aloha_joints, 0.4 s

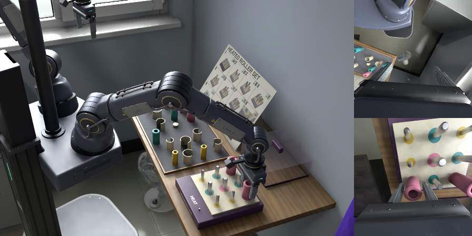R joints 54 42 5 67 -19 57 -24, 389 -634 82, 0 0 -100, 31 95 0, 50. L joints -32 -15 -16 111 -23 90 19, 282 256 370, 0 0 -100, 0 100 0, 110. Torso joints 532. Base. Camera -458 -1268 1161, 51 62 -60, 78 -62 2
[-0.565, -0.263, -0.272, 1.936, -0.403, 1.572, 0.329, 1.00, 0.940, 0.733, 0.091, 1.165, -0.333, 0.997, -0.420, 0.45, 0.532, 0.000, 0.000, 0.000]

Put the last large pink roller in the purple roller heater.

[-0.565, -0.263, -0.272, 1.936, -0.403, 1.572, 0.329, 1.00, 0.930, 0.687, 0.093, 1.161, -0.326, 1.049, -0.424, 0.45, 0.532, 0.000, 0.000, 0.000]
